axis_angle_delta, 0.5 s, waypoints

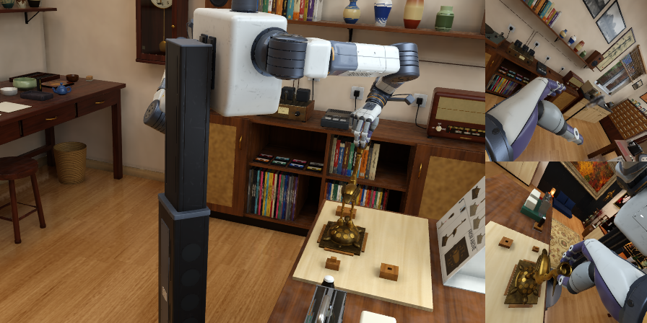R 460 -90 324, -21 -10 -97, -86 -46 23, 23, tips 15 29 124, 24 66 125, 6 67 125, -10 40 59, -21 40 53. L 265 492 533, 79 -59 -14, -60 -80 -4, 96, tips 15 12 123, 21 -106 124, 4 -106 125, -13 -107 122, -28 -104 102. Base. Camera -566 -1277 782, 42 84 -34, 90 -43 6

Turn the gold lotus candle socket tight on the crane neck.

right position: -0.7 -0.4 0.2; rotation: 0.40 -0.92 0.02 2.5; gripper: 0.8; thumb: 0.1 1.3 -0.4; index: -0.1 -0.7 -0.2; middle: 0.0 -0.9 -0.3; ring: -0.1 0.2 -0.3; little: 0.0 0.1 -0.2
left position: 0.0 0.0 0.0
